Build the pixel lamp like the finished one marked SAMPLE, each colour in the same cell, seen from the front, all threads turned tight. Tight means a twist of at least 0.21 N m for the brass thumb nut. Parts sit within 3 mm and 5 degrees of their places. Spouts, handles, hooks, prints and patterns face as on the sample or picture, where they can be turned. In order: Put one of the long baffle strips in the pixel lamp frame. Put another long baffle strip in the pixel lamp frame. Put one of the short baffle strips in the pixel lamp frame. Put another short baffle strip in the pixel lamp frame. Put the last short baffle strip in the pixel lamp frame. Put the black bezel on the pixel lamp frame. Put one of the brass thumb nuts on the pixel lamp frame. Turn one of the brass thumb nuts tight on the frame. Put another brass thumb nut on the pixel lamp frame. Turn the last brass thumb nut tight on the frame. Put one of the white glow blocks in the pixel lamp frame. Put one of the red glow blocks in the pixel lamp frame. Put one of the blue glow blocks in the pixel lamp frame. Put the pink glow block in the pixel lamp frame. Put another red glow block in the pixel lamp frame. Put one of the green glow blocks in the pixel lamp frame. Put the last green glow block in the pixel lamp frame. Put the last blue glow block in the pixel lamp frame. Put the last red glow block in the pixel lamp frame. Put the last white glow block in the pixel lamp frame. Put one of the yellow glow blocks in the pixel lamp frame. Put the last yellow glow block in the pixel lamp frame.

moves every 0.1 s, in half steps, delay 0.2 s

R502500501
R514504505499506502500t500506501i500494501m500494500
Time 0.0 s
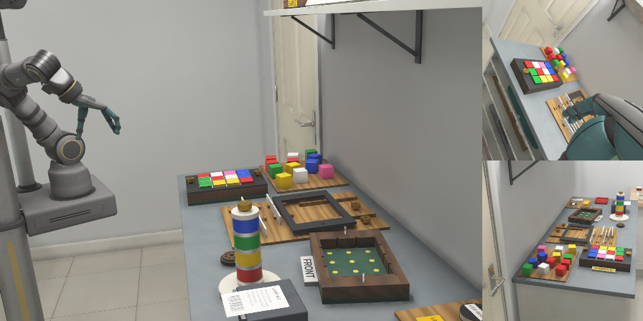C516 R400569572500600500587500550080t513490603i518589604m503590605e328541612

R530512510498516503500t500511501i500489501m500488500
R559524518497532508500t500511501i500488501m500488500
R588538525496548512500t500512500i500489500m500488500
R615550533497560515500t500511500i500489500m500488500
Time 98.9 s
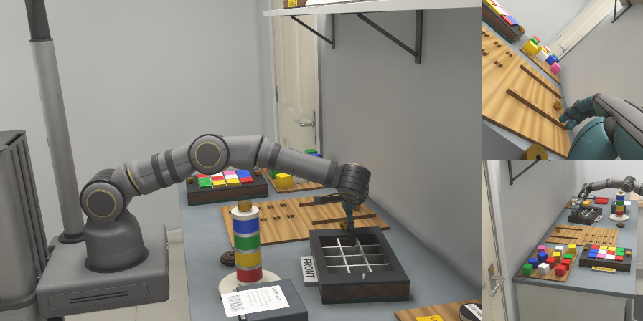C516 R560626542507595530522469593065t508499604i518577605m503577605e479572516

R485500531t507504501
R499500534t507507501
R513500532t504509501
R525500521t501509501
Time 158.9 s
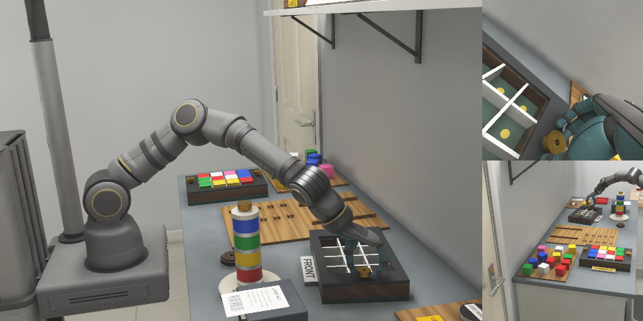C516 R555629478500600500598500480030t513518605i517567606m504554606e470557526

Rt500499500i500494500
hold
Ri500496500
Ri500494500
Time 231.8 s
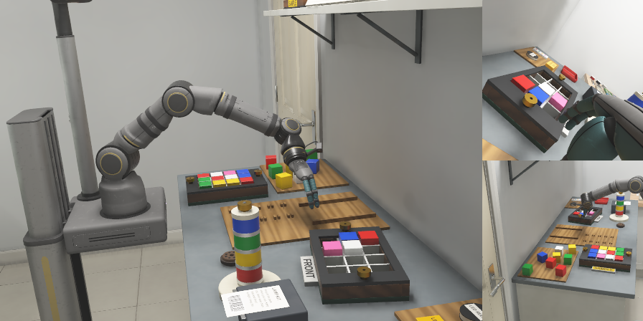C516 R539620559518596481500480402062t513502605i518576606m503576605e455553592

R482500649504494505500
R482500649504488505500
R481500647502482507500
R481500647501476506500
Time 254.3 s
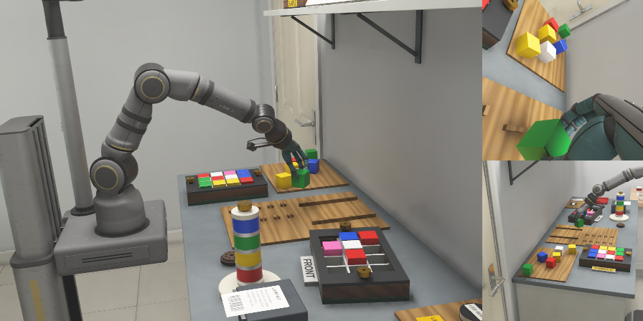C516 R536614596529594482554500584036t512514604i518563605m503563605e442537565

R528498347500542500500
R528498347500544500500
R530498348500544500500
R530500348498544499500
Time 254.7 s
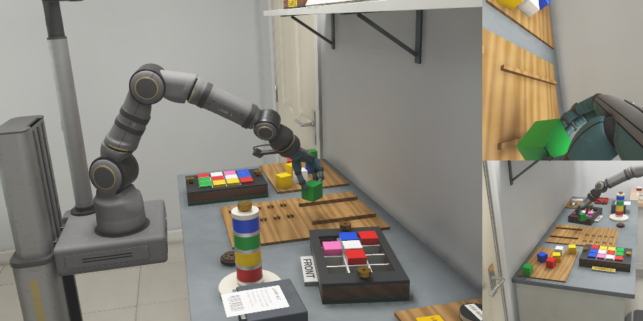C516 R541614568523594475574500567036t512514604i518563605m503563605e441537560

R530500348498544499500
R528500347498544499500
R530500348500542500500
R528498347500542500500
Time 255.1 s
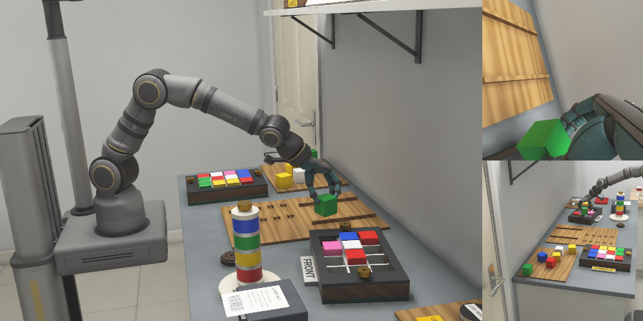C516 R546614541515594470589500545036t512514604i518563605m503563605e445540556

R528498347499542502500
R529500350497544500500
R528502357498542499500
R526508370498538499500
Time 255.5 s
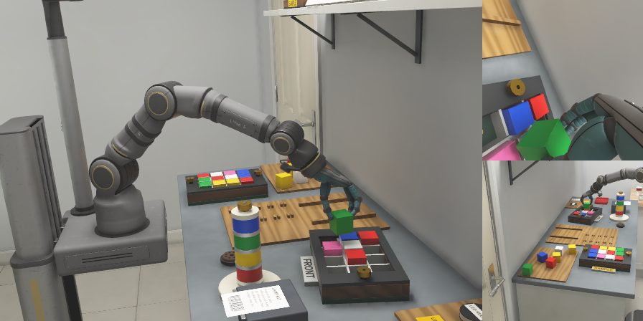C516 R551614513506594467598501520036t512514604i518563605m503563605e452547551

R518518404498526499500
R510528443498516499500
R505522476
hold
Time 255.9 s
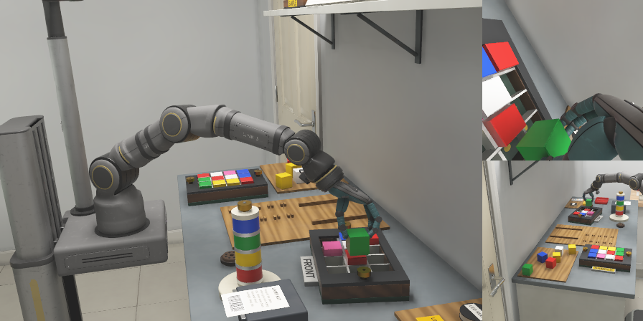C516 R555616492499594466600501499036t512514604i518563605m503563605e461561545

hold
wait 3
R500500503
hold
hold
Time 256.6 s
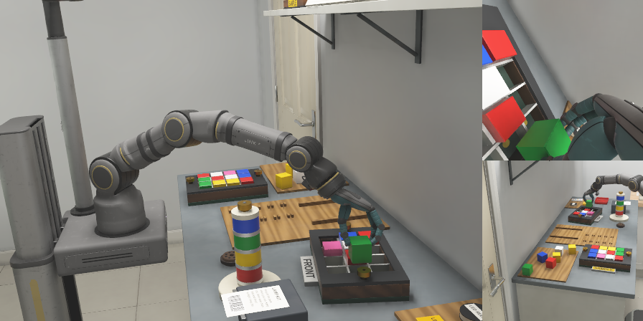C516 R555618490499594466600500497036t512514604i518563605m503563605e462563543

hold
R499506502500502500500
R499516502499506502500
R499528502
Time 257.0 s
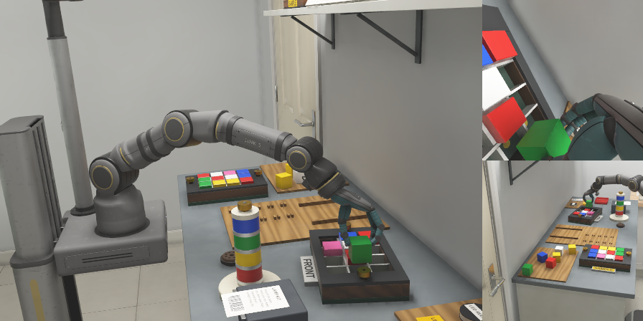C516 R555618491499594466600500497036t512514604i518563605m503563605e462563544

R499538502
R498544499t500515497m500496499
R500544500
R500542500
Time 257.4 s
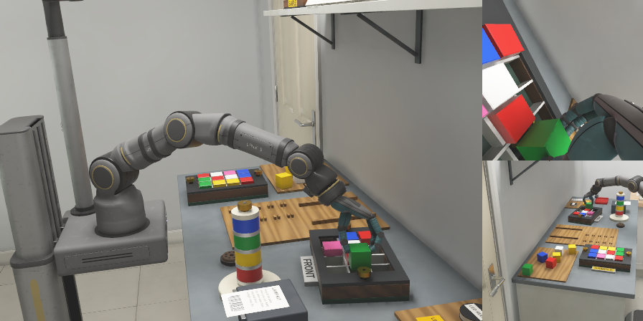C516 R555624491497594465600501494036t512514604i518563605m503563605e463564544

R500538500
R500526500
hold
hold
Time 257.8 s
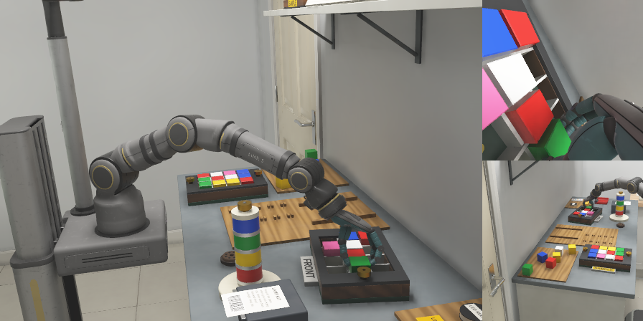C516 R555631491497594465600501494036t512515604i518563605m503564605e464567544

hold
Rt501511498i500493499m500497499
R500496500t500504500i500498500m500499500
Rt500499500i500501500m500501500
R500494500t500499500i500501500m500501500
R500488500t500498500i500502500m500502500
R500478500t500498500i500502500m500503500
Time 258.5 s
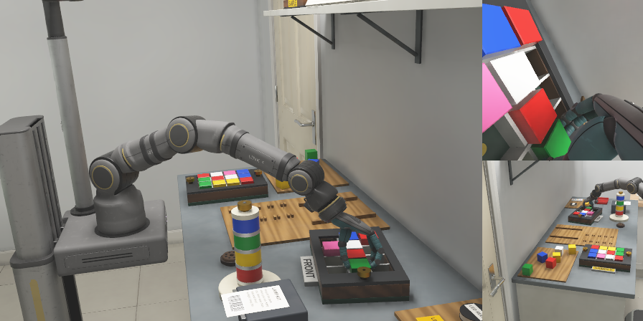C516 R555632491497594465600501495038t512513605i518564605m503564605e464567544

R499464502t500495500i500506500m500506500
R499452502t501490500i500511500m500510500
R500452500
R500462500
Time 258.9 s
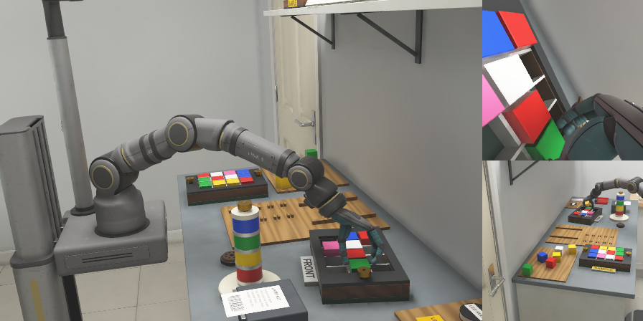C516 R555629491497594465600501495044t511511605i518567605m503568605e464566544

R500478500
hold
hold
hold
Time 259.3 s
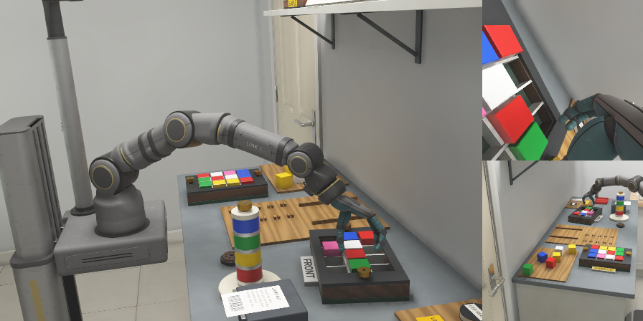C516 R555622491497594465600501495061t512502605i518576605m503576605e463564544

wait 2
B500502500
B500509500
B500520500
B500531500
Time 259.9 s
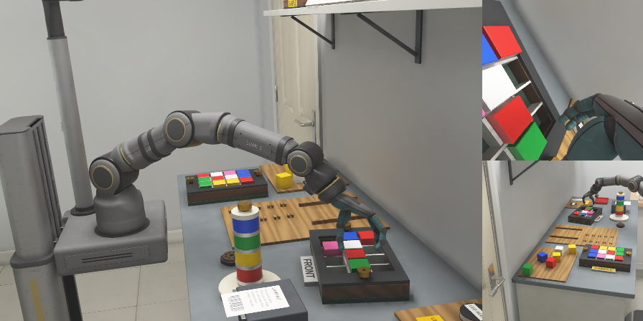C516 R555622491497594465600501495061t512502605i518576605m503576605e463564545

R498496506500500500500 B500541499
B500549499
B500557499
B500563499
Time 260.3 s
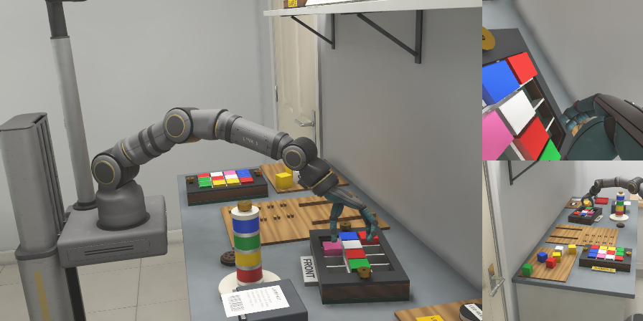C516 R553621504497594466600501494061t512502604i518576605m503576605e461564556

B500568499
B500571499
B500573499
B500574499
